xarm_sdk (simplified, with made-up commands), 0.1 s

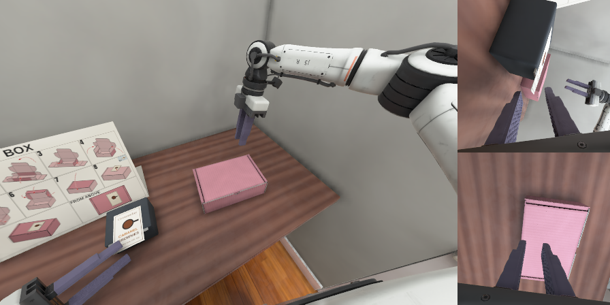R 565 -157 202, -2 17 -99, -99 -12 0, 27. L 319 230 81, 61 -77 -18, 41 11 90, 39. Base. Head -13 43. Camera 151 -18 540, 71 -16 -68, -22 -97 0
right.set_servo_cartesian([565.2, -156.8, 201.5, -179.8, 9.6, -83.3])
right.set_gripper_position(182)
left.set_servo_cartesian([319.2, 229.6, 81.2, 101.5, 22.7, 43.2])
left.set_gripper_position(260)
base.move(0.0, 0.0, 0.0)
head.move(-12.9, 43.0)

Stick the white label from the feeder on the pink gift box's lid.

right.set_servo_cartesian([565.4, -156.7, 201.4, -179.8, 9.6, -83.3])
left.set_servo_cartesian([335.6, 234.0, 80.3, 101.6, 22.7, 43.4])
left.set_gripper_position(240)
base.move(0.0, 0.1, 0.0)
